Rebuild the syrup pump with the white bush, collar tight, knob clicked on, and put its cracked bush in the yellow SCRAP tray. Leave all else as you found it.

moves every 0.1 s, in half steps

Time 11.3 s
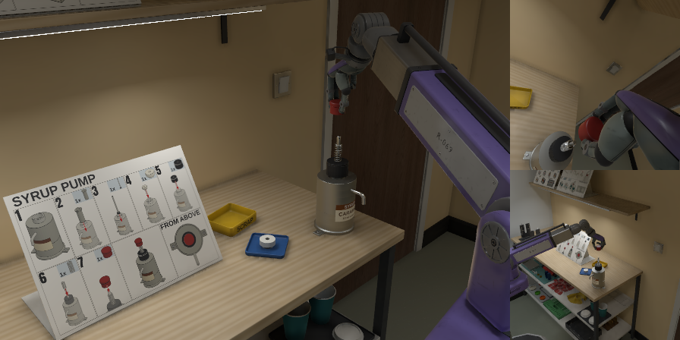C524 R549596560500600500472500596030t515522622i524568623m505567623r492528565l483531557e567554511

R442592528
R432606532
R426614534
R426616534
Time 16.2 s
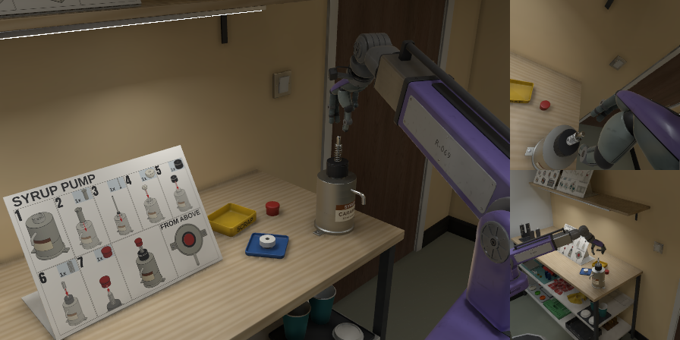C524 R552605558500600500473500596052t515514622i523581623m506581623r492532578l481532570e569561509

hold
R502520500t500501500i500503500m500498500
R502540500t500505500i500500499m500494500
R502556500i500495500
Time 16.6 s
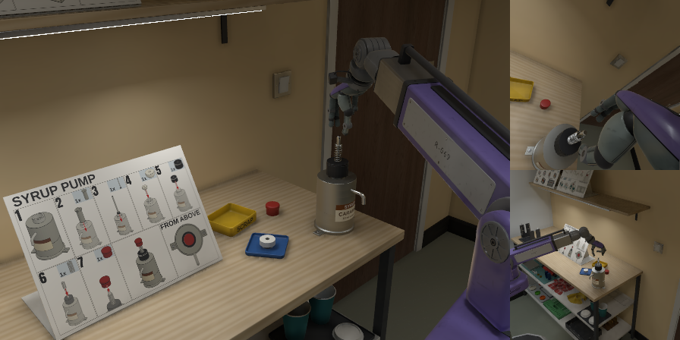C524 R552609559500600500473500596050t516515622i524582623m506579623r492532578l481532570e569564509

R500560498i500491500m500494500
R500558498i500495500
R500552498i500496500
R502540500t499501500i500497500
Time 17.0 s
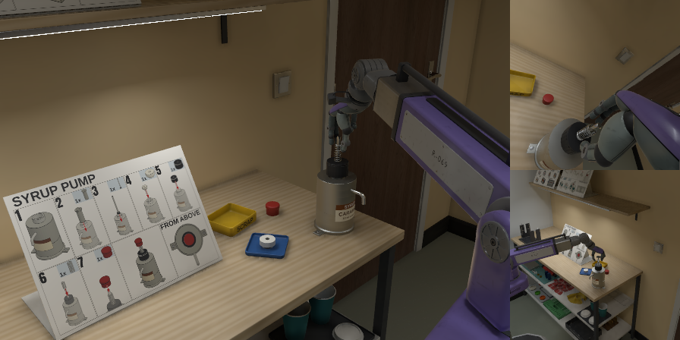C524 R552620559500600500473500596040t516519622i523575623m506573623r492532578l481532570e569574509

R502528500t499503500
Rt500503499i500497499m500499499l501500500
R500504498t500503500i500500499m500500499
R500498498i500501500
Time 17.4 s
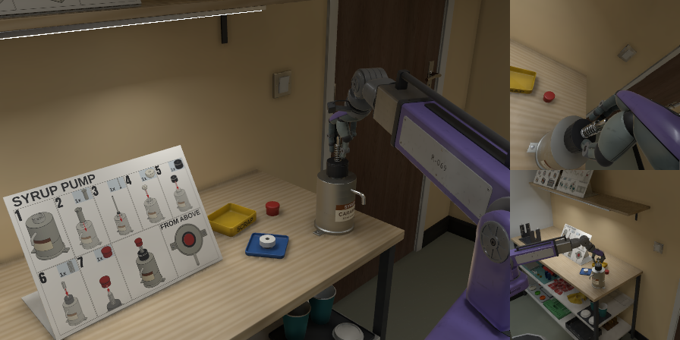C524 R552624559500600500473500596035t515522622i523571623m506572622r492532578l482532570e569577509

Rm500501500
Rl500500501
Rt500503500i500499500m500498501
Rt500506500i500495500m500496501
Ri500494500m500496500
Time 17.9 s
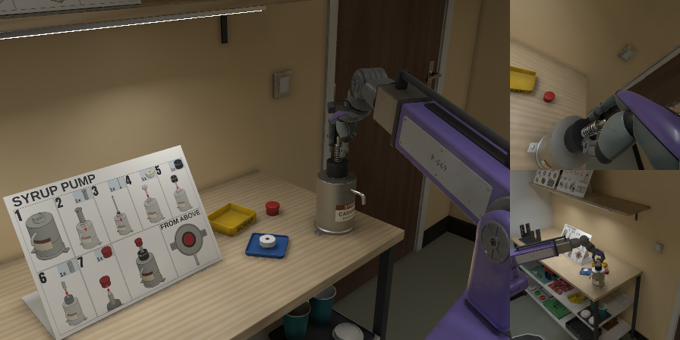C524 R552624559500600500473500596029t515526622i524570623m506570623r492532578l482532571e569577509

Rt500505500i500494500m500494500
Rt500505500i500494500m500494500
Ri500494500m500495500
Rt500505500i500494499m500495500
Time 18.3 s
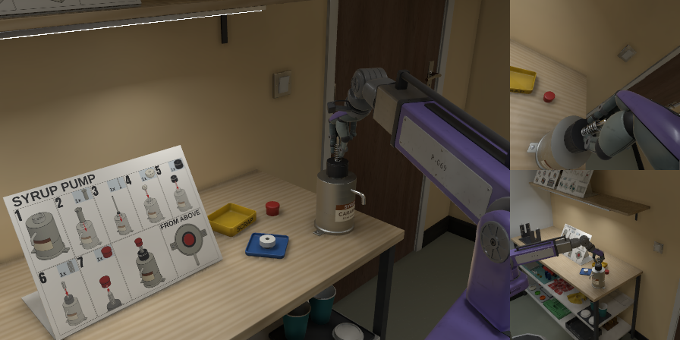C524 R552624559500600500473500596017t515531622i524563623m506564623r492532578l482532571e569577509

Rt500505500i500495499m500494500
Rt500500499i500501500
Rt500503498i500501500m500499499
Rt501509497i499498500m500497498r500499498l501500498
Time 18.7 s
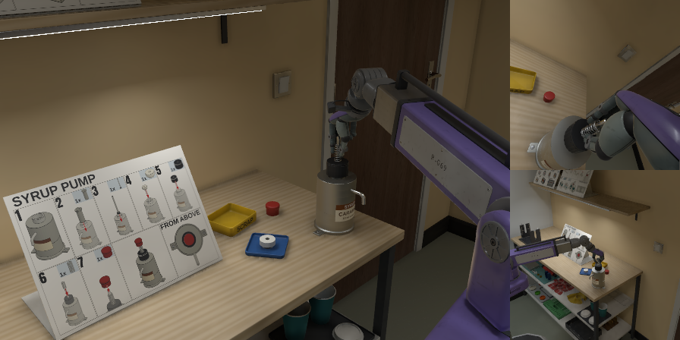C524 R552624559500600500473500596015t515532622i524563623m506561623r492532578l482532571e569577509

Rt501513496i499495499m500496497r500499496l502499496
R502488500500504500500t501509497i499496499
R502466500500508500500t500509497i499495499m499494498r500499496l502499496
R500444498500514500500r500499496l502499496
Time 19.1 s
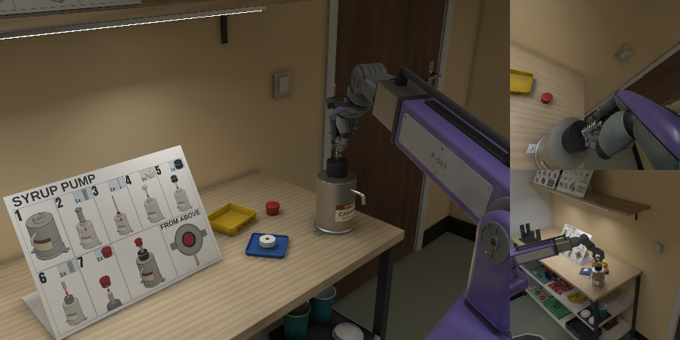C524 R552620559500600500476500597013t515534622i523562623m506561623r492530574l483531566e569575509

R500430498500518500500r500499496l501499496
R500424498500520500500m500495498r500499496l501499496
R500426498500522500500t501511497i499494499m500494498r500499496l501500497
R492444490500524500500t501513495m500494497r500499496
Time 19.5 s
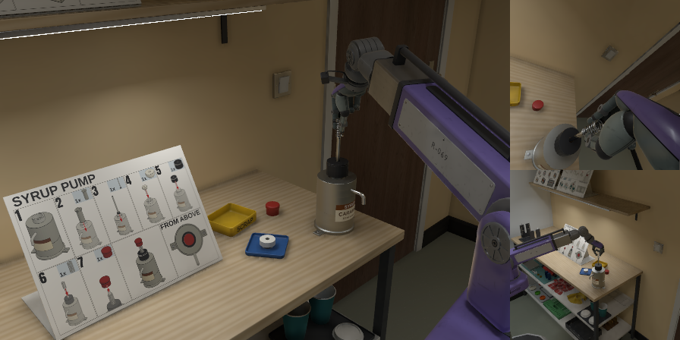C524 R552606558500600500491500600012t515533622i523561623m506560623r492529570l484530561e566563508

R482472478500526500500t502514495i499493498m500493497r500499496l500501498
R466506458500526500500r500499496
R450536438500528498500r500499496l500501498
R440564422500530498500t501514495r500500496
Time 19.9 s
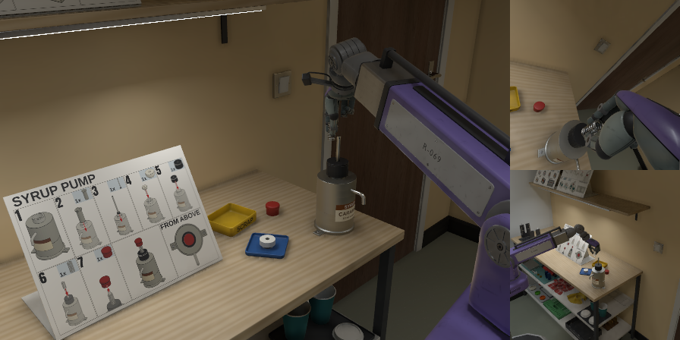C524 R544609549500600500510500600012t515534622i523561622m506560623r492528566l483531558e557563501

R439582416500534500500
R448598418500538500500
R464610424500540500500
R488620434498540500500
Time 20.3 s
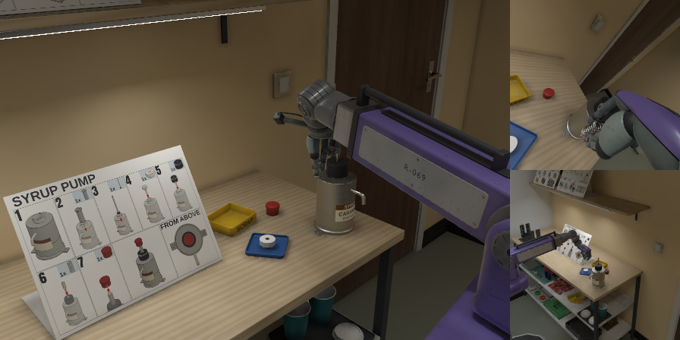C524 R535629533500600501535499594012t515534622i523561622m506560623r492528565l483531557e544579486

R508628444498540500500
R518632456498540500500
R520634466500538500500
R516624476500534500500
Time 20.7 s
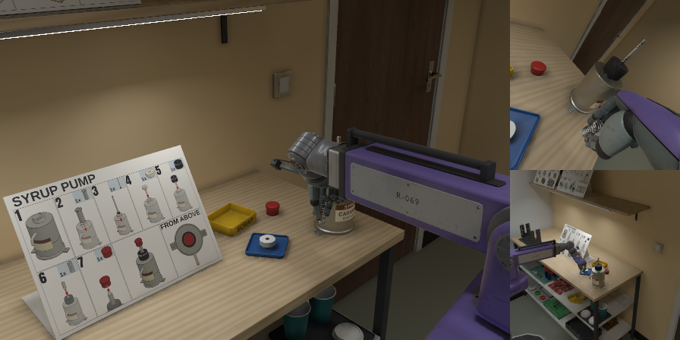C524 R538656525500600501559499581012t515534622i523561622m506560623r492528565l483531557e540600480

R510606486498530500500
R504578494498522500500
R502550498498514500500
R502530500
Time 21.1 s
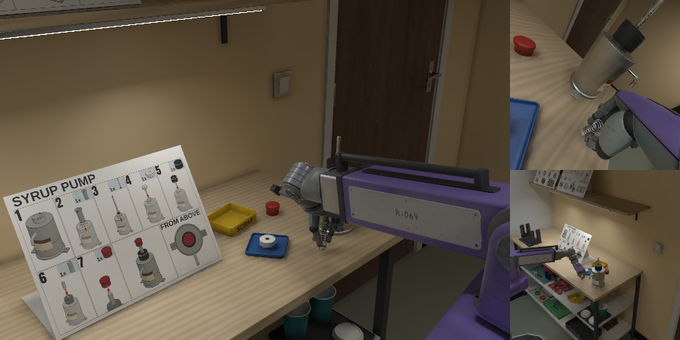C524 R539670524500600500569500572012t515534622i523561622m506560623r492528565l483531557e537614481

R502520500
R502514500t501509497i500496499m500495498r499501498
hold
hold
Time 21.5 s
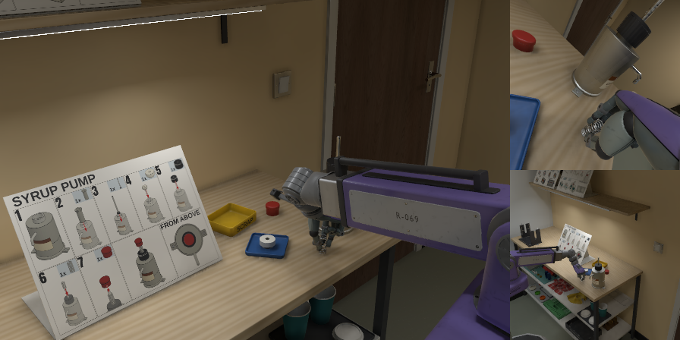C524 R539673524500600500569500572012t515534622i524561622m506561623r492529564l483531557e537617481

R500500500t501510497
hold
Rt501507498i499497500m500496499
Rt500502500i500499500m500499500r500500499l501500500
R502500500500498502500t500499500i500500499m500501500r501500500l501500500
Ri500501500r499500500l500500501
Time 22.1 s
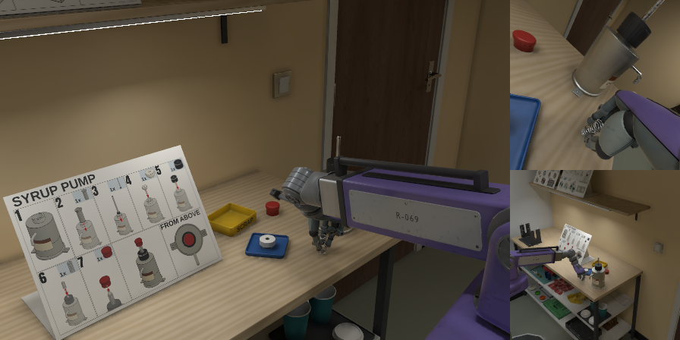C524 R539673524500600500569500573014t515533622i524562623m507561623r492529564l483531557e537617481

R500500500500496500500t500499500i500502500r499500500l500500501
R500500500i500504500m500501499
R500496500500496500500t500497500m500503500
R502480500t500493500i500506500m500508500r500500503l500500504
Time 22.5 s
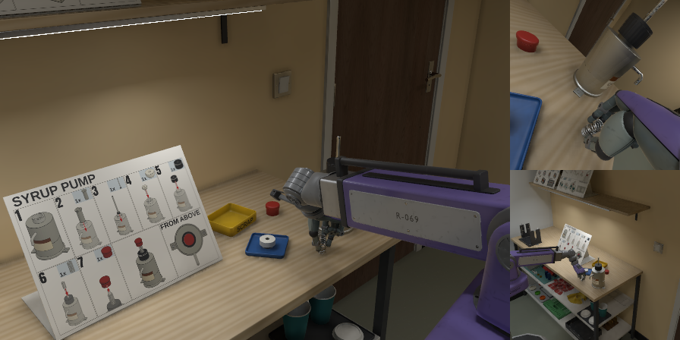C524 R539673524500600500567500574018t515531622i524565623m507563622r492529565l483531557e538617481

R502462500t500490500i500510500m500511500r500501507
R502444500500502500500t500489500i500512500m500512500r500501505l500501509
R504428502500506500500t500489500i500513500m500511500l500500505
R512406506500508500500t500489500i500512500m500511500r500501503l500501504
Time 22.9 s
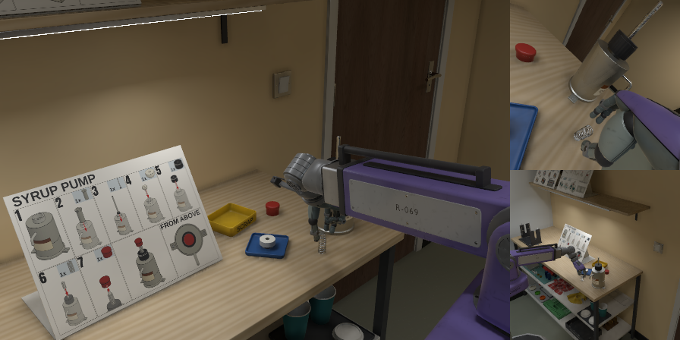C524 R539663524500600500568500573043t515519622i524578623m507577623r492530572l482531564e538609481

R522386512502510500500t500488500i499510500m500511500r500501503l500501502
R534376520500512500500i499507500l500501502
R542374526500514500500i500503500r500501503l500501502
R546374536500514498500i500499500r499501503l500501502
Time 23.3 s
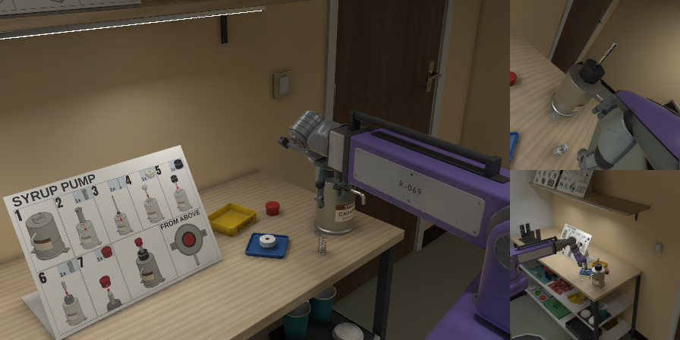C524 R545639527499600500574501568065t515508622i524589623m507587623r492531575l482532566e541590485

R544376546500512498500i500499500r499501503l500500504
R536384564500514500500r500500502
R526392578500514500500
R513406592500514498500
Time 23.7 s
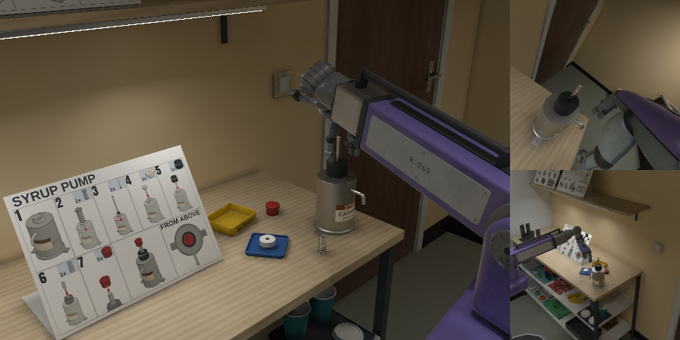C524 R551618537499600500579501562065t515507622i524588623m507587623r491532578l482532570e544570498

R505424596500512498500
R499450584502512500500
R500474564502510500500
R500512540502508500500
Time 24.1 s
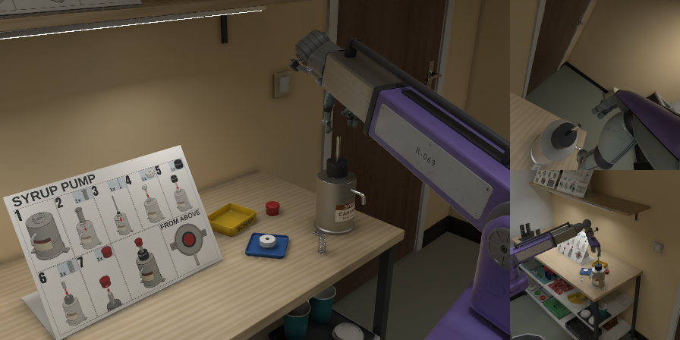C524 R552605555500600499584501554065t515507622i524588623m507587623r492531578l482532570e542561515

R500542524502512500500
R500560508502524500500
R502566502500536500500
R502570500500542500500
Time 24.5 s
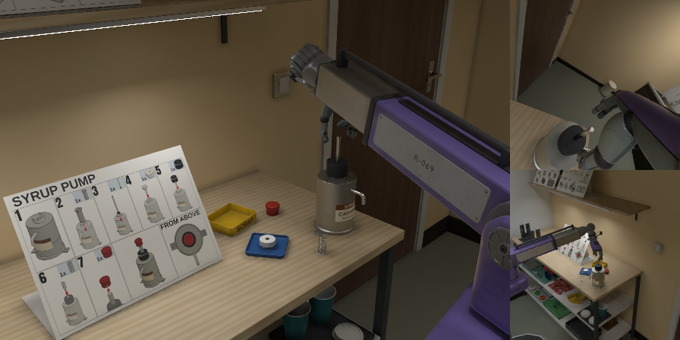C524 R552615559500600500591500541065t515507622i524588623m507587623r492531578l482532570e539569521

R502570500500544500500
R500566498500540500500
R500558498500536500500
R502542498500524500500
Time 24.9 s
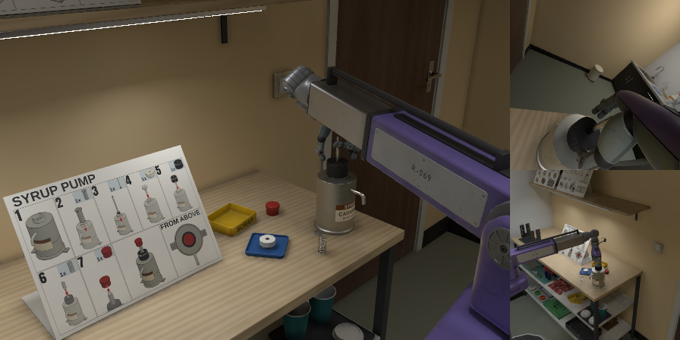C524 R552629559500600501599500514065t515507622i524588623m507587623r492531578l482532570e536581528

R502528498
R502512500
hold
hold
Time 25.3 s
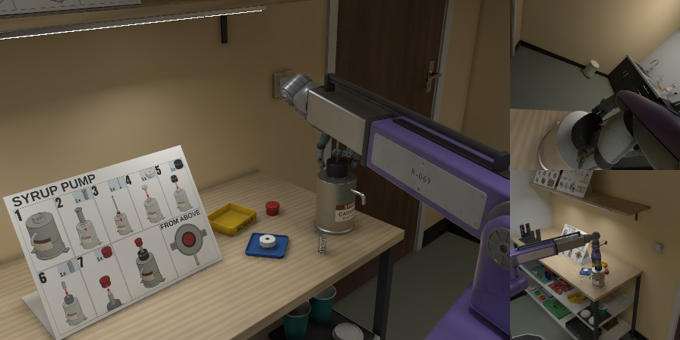C524 R552633559500600500600500509065t515507622i524588623m507587623r492531578l482532570e536584530

hold
R500500498t500504500i500496500m500496500
Rt500506500i500495500m500495500
Ri500495500m500495500
Ri500495500m500495500
Ri500495500m500495500
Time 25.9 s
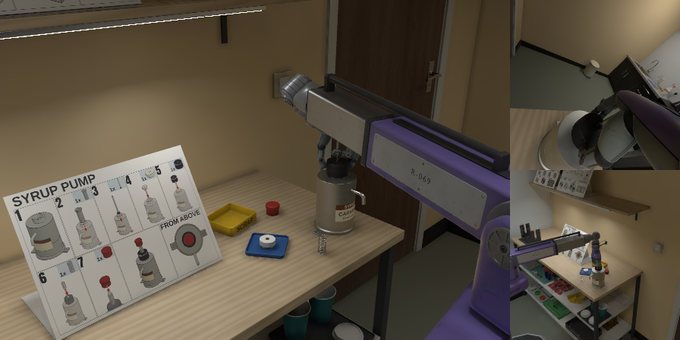C524 R552633559500600500600500509054t515512622i524581623m507581623r492531578l482532570e535584529

Rt500497500i500499500m500498500
Rt501512498i500494500m500494499r500500498l501500499
Rt502527494i499486499m499486497r500499496l501499497
Rt503538488i498479497m499480494l502499496
Rt503535489m499480494r500499496l502499496
R502498498500494500500t504537488i498477497m500477494r500499496l502500496
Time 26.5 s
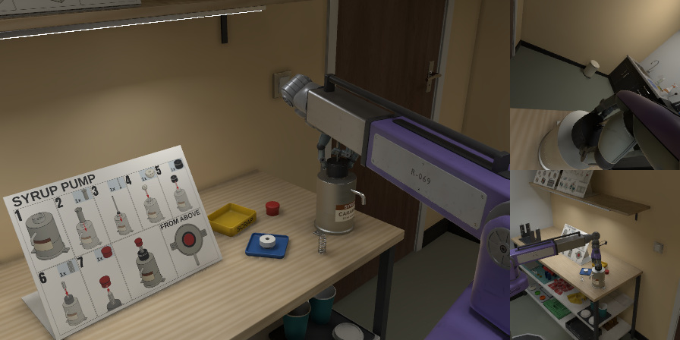C524 R552633559500600500600500509050t515515622i524580623m506580623r492530575l483531566e535584529

R502496498500484500500r500499496l501500496
R502496498500468500500m500478494r500499496l501499496
R502498500500452500500t502538487r500499496l500499496
R500498500500430500500i498478496r500499496
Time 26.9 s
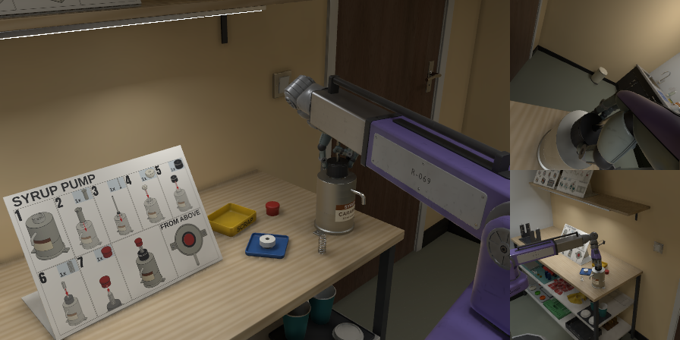C524 R552633558500600500597500523049t519514622i524579623m505578623r492529571l484530561e538584524

R500498502500408500500t498538486r500499496l500500498
R500496500502394500500t498538487m501480494r500499496l501501498
R500496500502390500500
R502496498502388500500r500500497l500501499
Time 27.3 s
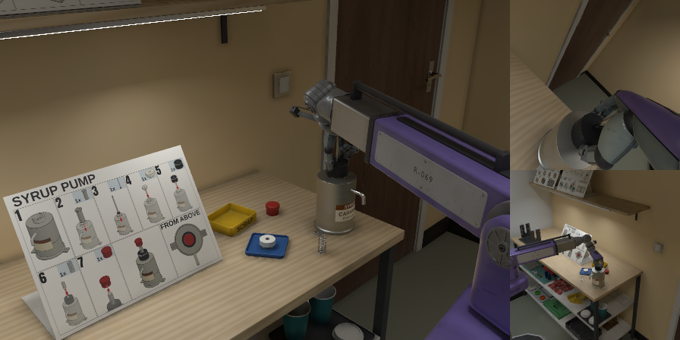C524 R552633559500600499557501582049t515514622i524579623m506579623r492528567l484531558e549584511

R502496498502388502500
R502496498502388502500
R502496498500388502500r500501497
R502496498500390502500
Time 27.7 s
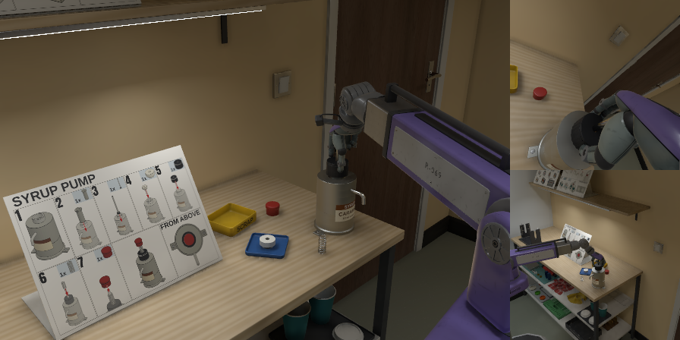C524 R552633559501600499484501599049t514515622i525579623m507579623r492528565l483531557e566584508

R504496498500390502500
R504494498500390502500
R502494498500388502500
R502494498498388504500
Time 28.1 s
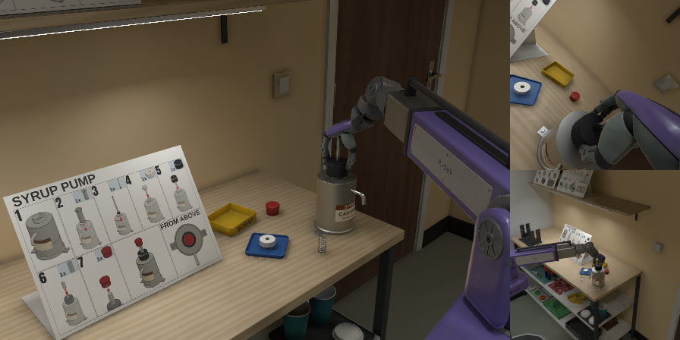C524 R552633559502600501421501561049t514515622i525579623m507579623r492529564l483531557e579584519

R504494498498388504500
R504494500498412502500
R502494500498452502500
hold
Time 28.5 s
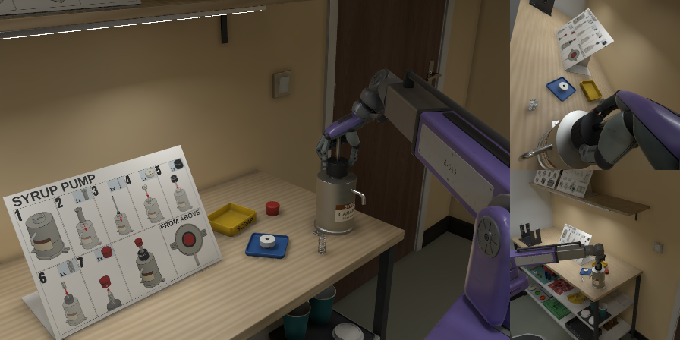C524 R552632559500600501400500507049t515515622i525579623m507579623r492529564l483531557e583584535

hold
Rt502529493i497483498m499483496
R502498498498502500500t500510499i499494500m500494499r500500499
R504498498498504500500t500499500i500501500m500501500r500499500l501500500
R502498500498506500500r499500500l499500500
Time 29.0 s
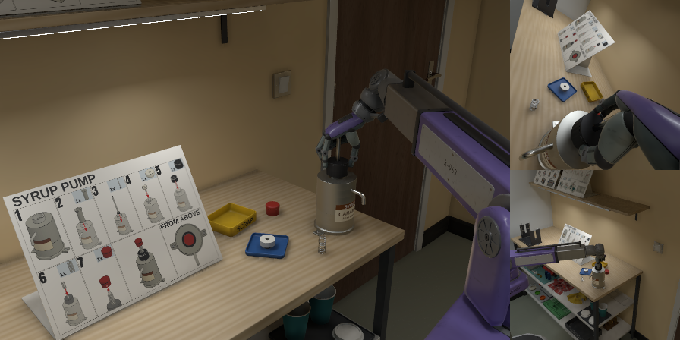C524 R552632559500600501400500507052t515513623i525580623m507581623r492529564l483531557e583584535

R502498500498514500500t500499500r500500499l499500500
R502498498500528500500i499500500m500500499r500501500l500500501
R502500496500560500500t500497500i500502500m500502500l501500500
R502500498500594500500t500494500i499506500m500506500r500500503l501500504
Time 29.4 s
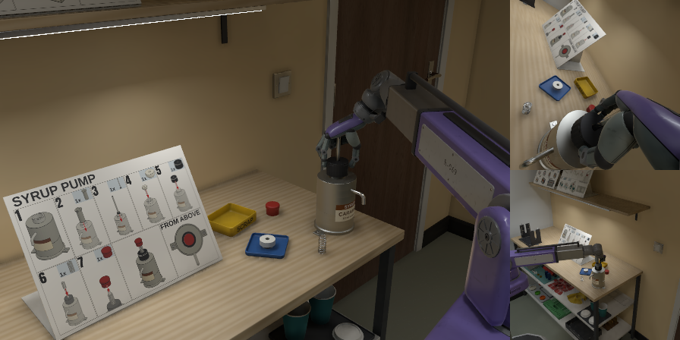C524 R552633559500600500402500520055t515512623i525582623m507582623r492529564l482531557e583584530

R500498498500612500500i499508500m500508500l500500504
R500496498502618500500t500498500i499504500m499504500r499501510l500500509
R498498496502618500500i499500500m499500500l500500505
R498498498502618500500i500497500l500501508
